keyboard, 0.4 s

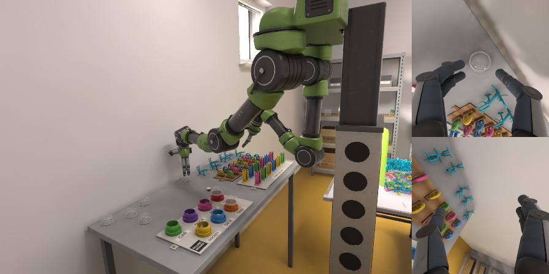R 183 308 1464, -56 43 71, -27 -90 34, 126, tips 0 -75 146, 12 74 147, -12 74 147. L -143 476 1340, 0 100 0, -18 0 98, 54, tips 0 37 146, 12 -35 146, -12 -35 146. Base. Camera 532, -1 21 98, 100 6 0

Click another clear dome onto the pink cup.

L> f24 s1 x1 thumb 0 -2 0 index 0 2 0 middle 0 2 0
